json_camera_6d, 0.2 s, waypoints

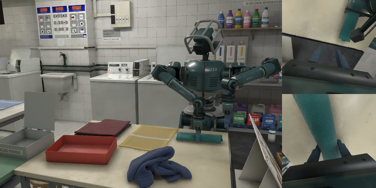R 328 253 1418, 1 98 22, -32 21 -92, 53. L 442 154 1278, 2 97 22, 30 -22 93, 45. Base. Camera 1397, -2 -98 -22
{"right": {"position": [0.328, 0.253, 1.418], "rotation": [0.947, 0.057, -0.317, -0.322, 0.211, -0.923], "gripper": 0.053}, "left": {"position": [0.442, 0.154, 1.278], "rotation": [-0.954, -0.050, 0.294, 0.298, -0.218, 0.929], "gripper": 0.045}, "base": [0.000, 0.000, 0.000]}

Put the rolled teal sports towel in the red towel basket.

{"right": {"position": [0.328, 0.253, 1.419], "rotation": [0.947, 0.056, -0.317, -0.322, 0.211, -0.923], "gripper": 0.042}, "left": {"position": [0.442, 0.154, 1.278], "rotation": [-0.954, -0.050, 0.294, 0.298, -0.216, 0.930], "gripper": 0.045}, "base": [0.000, 0.000, 0.000]}
